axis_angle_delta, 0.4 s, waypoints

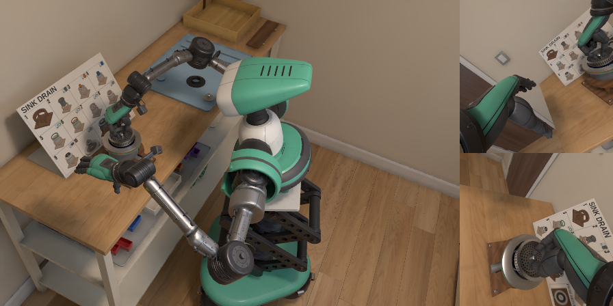R 565 48 172, -9 -9 -99, 86 49 -12, 3, tips 16 33 124, 16 57 126, 7 45 63, -10 43 56, -22 42 51. L 517 328 270, 32 -13 -94, -87 35 -34, 96, tips 15 12 123, 21 -106 124, 4 -106 125, -13 -107 122, -28 -104 102. Base. Camera 118 1066 1235, 4 -69 -72, -98 -15 10

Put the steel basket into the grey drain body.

right position: 0.1 0.1 -1.1; rotation: -0.64 0.77 -0.03 3.9; gripper: 0.0; thumb: 0.2 1.1 -0.3; index: 0.2 -1.1 -0.4; middle: 0.0 0.0 0.0; ring: 0.0 0.0 0.0; little: 0.1 0.0 0.0
left position: 0.0 0.0 0.0
base: 0.0 0.0 0.0
